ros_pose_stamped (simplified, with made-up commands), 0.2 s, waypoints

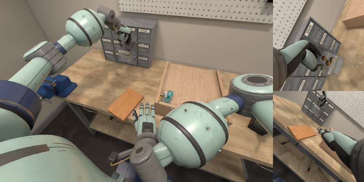R 301 62 101, 20 5 -98, 96 21 21, 30, tips 56 104 74, 27 144 96, 4 153 102, -17 145 97. L 757 329 216, 19 23 -95, -86 51 -5, 31, tips 15 -23 124, 24 -70 125, 6 -69 125, -10 -40 63. Camera 124 26 534, 63 22 -74, 33 -94 0
right_pose: {position: {x: 0.3012, y: 0.0622, z: 0.1015}, orientation: {x: 0.623, y: 0.775, z: 0.084, w: 0.064}}
right_gripper: {position: 0.0295}
right_thumb: {thumb_x: 0.0559, thumb_y: 0.1040, thumb_z: 0.0742}
right_index: {index_x: 0.0272, index_y: 0.1436, index_z: 0.0964}
right_middle: {middle_x: 0.0044, middle_y: 0.1534, middle_z: 0.1024}
right_ring: {ring_x: -0.0173, ring_y: 0.1446, ring_z: 0.0971}
left_pose: {position: {x: 0.7575, y: 0.3290, z: 0.2155}, orientation: {x: -0.495, y: 0.856, z: 0.054, w: 0.142}}
left_gripper: {position: 0.0313}
left_thumb: {thumb_x: 0.0151, thumb_y: -0.0231, thumb_z: 0.1243}
left_index: {index_x: 0.0239, index_y: -0.0697, index_z: 0.1253}
left_middle: {middle_x: 0.0061, middle_y: -0.0692, middle_z: 0.1249}
left_ring: {ring_x: -0.0098, ring_y: -0.0404, ring_z: 0.0632}

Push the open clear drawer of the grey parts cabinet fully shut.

right_pose: {position: {x: 0.3012, y: 0.0624, z: 0.1015}, orientation: {x: 0.623, y: 0.775, z: 0.084, w: 0.064}}
right_gripper: {position: 0.0290}
right_thumb: {thumb_x: 0.0560, thumb_y: 0.1041, thumb_z: 0.0743}
right_index: {index_x: 0.0269, index_y: 0.1436, index_z: 0.0963}
right_middle: {middle_x: 0.0043, middle_y: 0.1535, middle_z: 0.1022}
right_ring: {ring_x: -0.0172, ring_y: 0.1444, ring_z: 0.0972}
left_pose: {position: {x: 0.7487, y: 0.3290, z: 0.2299}, orientation: {x: -0.492, y: 0.857, z: 0.051, w: 0.146}}
left_gripper: {position: 0.0315}
left_thumb: {thumb_x: 0.0153, thumb_y: -0.0231, thumb_z: 0.1243}
left_index: {index_x: 0.0238, index_y: -0.0698, index_z: 0.1253}
left_middle: {middle_x: 0.0067, middle_y: -0.0698, middle_z: 0.1251}
left_ring: {ring_x: -0.0098, ring_y: -0.0399, ring_z: 0.0658}
